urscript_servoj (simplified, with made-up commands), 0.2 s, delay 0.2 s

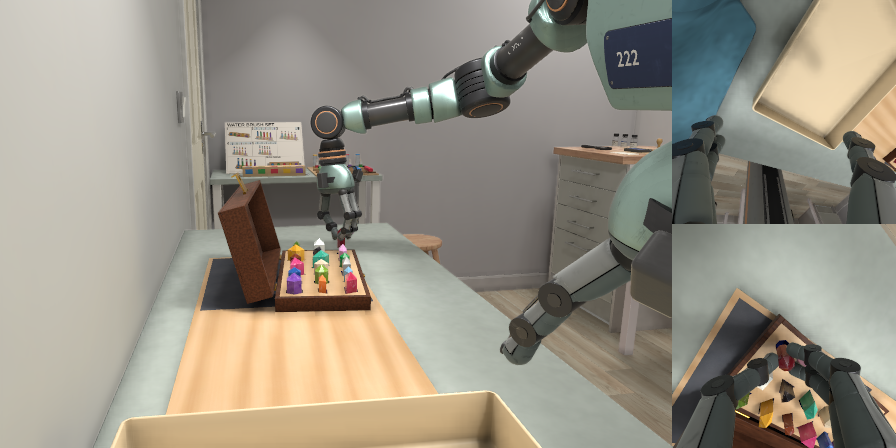R joints -4 66 72 73 -86 -145, 361 -622 80, -9 11 -99, -61 78 14, 7, tips 0 -13 145, 12 11 146, -12 12 146. L joints 0 47 130 68 -107 156, 363 281 189, 0 -26 -97, 50 -84 22, 126, tips 0 75 145, 12 -74 147, -12 -74 147. Torso joints 763. Base. Camera 566 505 348, -17 -96 -21, -99 17 0
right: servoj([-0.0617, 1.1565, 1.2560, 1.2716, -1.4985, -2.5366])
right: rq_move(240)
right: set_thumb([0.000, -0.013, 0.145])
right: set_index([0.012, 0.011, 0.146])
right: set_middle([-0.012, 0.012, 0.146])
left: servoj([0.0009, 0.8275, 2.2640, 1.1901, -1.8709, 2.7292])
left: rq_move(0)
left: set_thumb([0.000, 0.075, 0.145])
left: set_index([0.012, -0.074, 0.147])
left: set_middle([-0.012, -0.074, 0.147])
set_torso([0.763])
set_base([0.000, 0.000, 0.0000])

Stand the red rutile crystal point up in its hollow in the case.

right: servoj([-0.0619, 1.1431, 1.2553, 1.2536, -1.4946, -2.5266])
right: rq_move(255)
right: set_thumb([0.000, -0.008, 0.143])
right: set_index([0.012, 0.006, 0.144])
right: set_middle([-0.012, 0.008, 0.145])
set_base([0.000, 0.000, 0.0002])
